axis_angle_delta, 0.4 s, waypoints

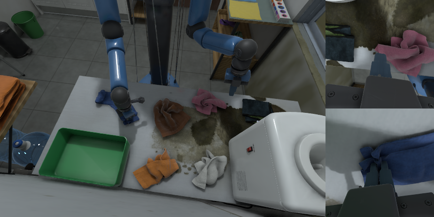R 510 -72 767, 0 0 -100, -75 -67 0, 7. L 374 432 935, 18 17 -97, -15 -97 -20, 0. Base. Camera 823 145 1540, -45 -5 -89, -14 99 2

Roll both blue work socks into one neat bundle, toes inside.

right position: -0.1 -0.1 -0.2; rotation: -0.19 -0.12 0.97 0.1; gripper: 0.5
left position: 0.1 -0.1 1.8
base: 0.0 0.0 0.0
